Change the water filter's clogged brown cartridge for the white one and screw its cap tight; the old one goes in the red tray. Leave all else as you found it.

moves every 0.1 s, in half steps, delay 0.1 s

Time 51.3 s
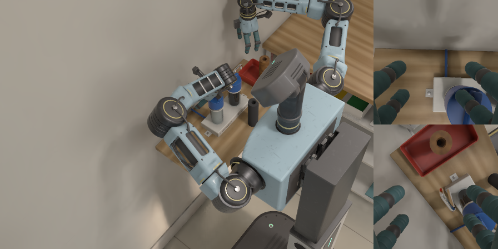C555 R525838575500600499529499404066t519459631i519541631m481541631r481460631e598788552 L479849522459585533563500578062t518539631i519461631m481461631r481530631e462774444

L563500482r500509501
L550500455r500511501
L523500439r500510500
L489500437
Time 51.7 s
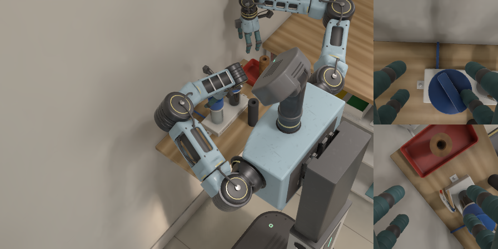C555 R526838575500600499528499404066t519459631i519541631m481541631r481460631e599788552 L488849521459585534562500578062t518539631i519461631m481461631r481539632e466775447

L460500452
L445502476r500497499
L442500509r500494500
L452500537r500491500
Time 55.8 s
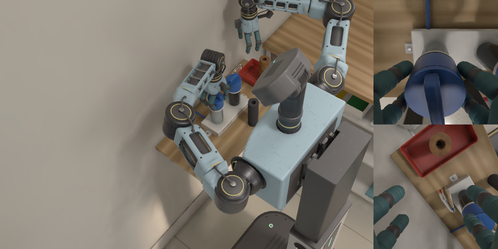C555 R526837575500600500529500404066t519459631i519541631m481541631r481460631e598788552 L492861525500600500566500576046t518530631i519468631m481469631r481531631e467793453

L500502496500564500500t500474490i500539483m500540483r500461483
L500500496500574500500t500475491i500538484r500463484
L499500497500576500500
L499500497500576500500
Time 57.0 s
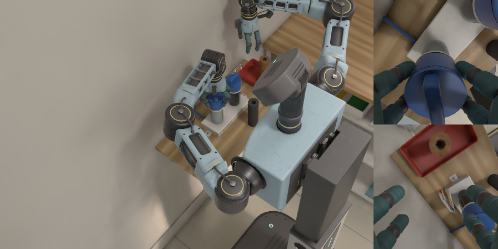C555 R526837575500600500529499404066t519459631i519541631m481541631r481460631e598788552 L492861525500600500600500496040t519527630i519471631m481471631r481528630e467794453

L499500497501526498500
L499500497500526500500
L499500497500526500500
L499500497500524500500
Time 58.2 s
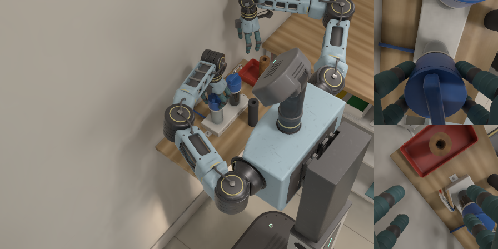C555 R526837575500600500529499404066t519459631i519541631m481541631r481460631e598788552 L492861525500600500588500452040t519527630i519471631m481471631r481528630e467795453

L499498497500534500500
L499498497500534500500
L499498497500536500500
L501498498501536498500
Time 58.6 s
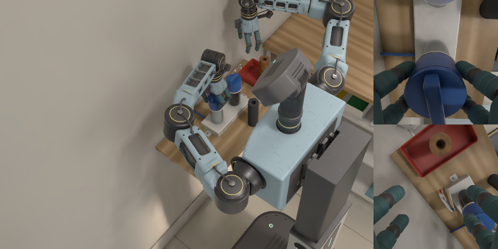C555 R526837575500600500529499404066t519459631i519541631m481541631r481460631e598788552 L492861525499600500577500436040t519528630i519471631m481471631r481528630e467795453

L501498498501536498500t499477492i501537484m501537483r501464484
L501498498501534498500i501537484m501537483r501464484
L501498498500534500500i501537484m501537483r501464484
L501498498500534500500i501537484m501537483r501464484
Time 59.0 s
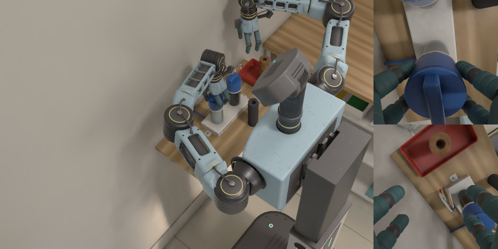C555 R526837575500600500529499404066t519459631i519541631m481541631r481460631e598788552 L492861525500600500563500423040t519528630i519471631m481472631r481528630e467796453

L501498498500534500500i501537484m501537483r501463484
L501498498500534500500i501537484m501537483r501463484
L501498498500536500500i502537484m502537483r502463484
L501498498500536500500i502537484m502537483r502463484
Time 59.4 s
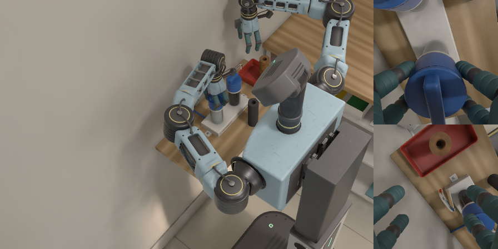C555 R526837575500600500529499404066t519459631i519541631m481541631r481460631e598788552 L492861525500600500548500412040t519528630i519471631m481472631r481528630e467796453

L501498498500536500500i502537484m502537483r502463484
L501498498501534498500i502537484m502537483r502463484
L501498498501534498500i502537484m502537483r502463484
L501498498500534500500i502537484m502537483r502463484
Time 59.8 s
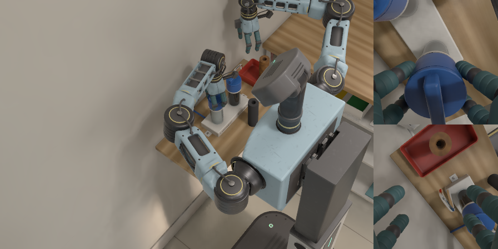C555 R526837575500600500529499404066t519459631i519541631m481541631r481460631e598788552 L492861525500600500530500405040t519528630i519471631m481472631r481528630e467796453

L501498498500536500500i502537484m502537483r502463484
L501498498500536500500i502537484m502537483r502463484
L501498498500534500500i502537484m502537483r502463484
L501498498500534500500i502537484m502537483r502463484
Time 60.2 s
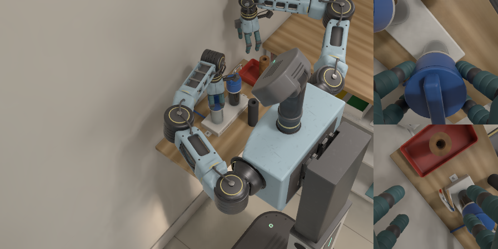C555 R526837575500600500529499404066t519459631i519541631m481541631r481460631e598788552 L492861525500600500511500401040t519528630i519471631m481472631r481528630e467797453

L501498498500534500500i502537484m502537483r502463484
L501498498500536500500i502537484m502537483r502463484
L501498498500536500500i502537484m502537483r502463484
L501498498500534500500i502537484m502537483r502463484
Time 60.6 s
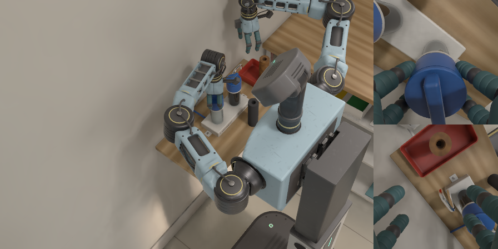C555 R526837575500600500529499404066t519459631i519541631m481541631r481460631e598788552 L492861525500600500492500400040t519528630i519471631m481472631r481528630e467797453

Li502537484m502537483r502463484
L501498498501514498500i502537484m502537484r502463484
Li502537484m502537484r502463484
Li502537484m502537484r502463484
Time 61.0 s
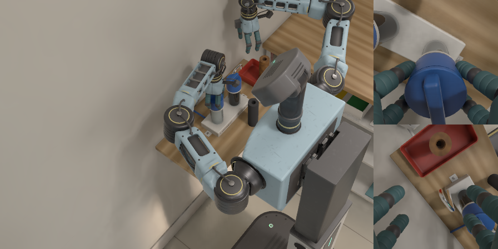C555 R526837575500600500529499404066t519459631i519541631m481541631r481460631e598788552 L492861525500600500479500402040t519528630i519471631m481472631r481528630e467797453

L501498498500500500500i502537484m502537484r502463484
Li502537484m502537484r502463484
Lt499482495i502529490m502529490r502471490
L501496498500496500500t500494499i501510498m501510498r501490498
L499496497500488500500t500501500i500499500m500499500r500501500
L499496497500468500500t500503500i500497500m500497500r500503500
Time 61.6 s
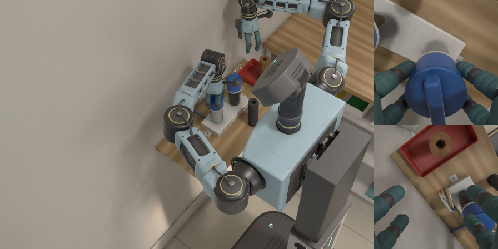C555 R526837575500600500529499404066t519459631i519541631m481541631r481460631e598788552 L492861525500600500479500402041t519528630i519471631m481471631r481529631e467797453

L500496496500446500500t500504500i500495500m500496500r500504500
L500498496500414500500
L502498497500390500500
L502500497500372500500m500498500
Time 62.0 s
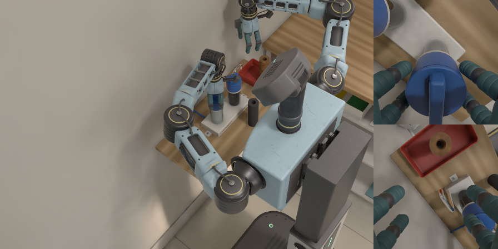C555 R526838575500600499529499404066t519459631i519541631m481541631r481460631e598788552 L492861525500600500511500401050t519533630i519467631m481468631r481533631e467797453

L502498497502364501500t499501500m500498500r500501500e503492502
L500498496502362501500r500501500
L499498497502360501500
L499498497500360500500
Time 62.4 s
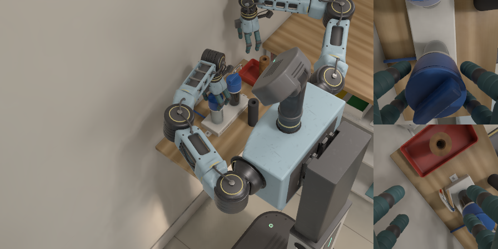C555 R526837575500600500529499404066t519459631i519541631m481541631r481460631e598788552 L492861525500600500575500434052t519534630i519466631m481466631r481534631e467796453

L501498498501360498500
L502498497500360500500
L500500496500362500500
L500500496500370500500t500501500e507486504
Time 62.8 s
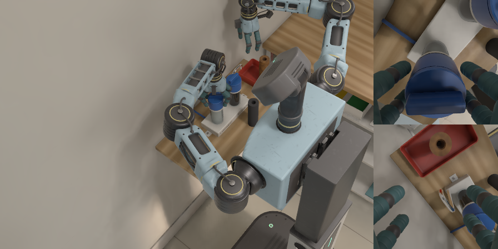C555 R526838575500600499529499404066t519459631i519541631m481541631r481460631e598788552 L492861525500600500600500504052t519534630i519466631m481466631r481534631e467795453

L500500496500384500500
L502498497500420500500
L502498497500456500500
hold
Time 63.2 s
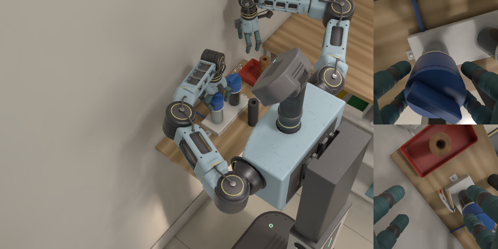C555 R526838575500600499529499404066t519459631i519541631m481541631r481460631e598788552 L492861525500600500583500556052t519535630i519466631m481466631r481534631e467793453

hold
hold
hold
L499500497502504501500t500495500i500505500m500505500r500495500
L500500496502508501500
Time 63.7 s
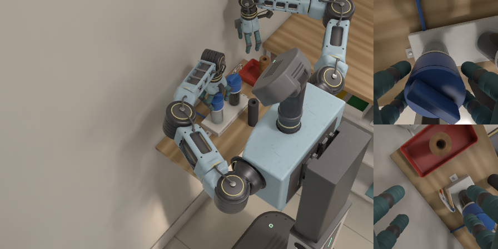C555 R526838575500600500529499404066t519459631i519541631m481541631r481460631e598788552 L492861525500600500578500562052t519535630i519466631m481466631r481534631e468792453

L498500495502514501500
L500498496500520500500t500496501i500500501m500499500r500495500
L499498497500524500500t500496500i500508499m500508499r500492499
L499498497500524500500t500486497i500523494m500523494r500477494
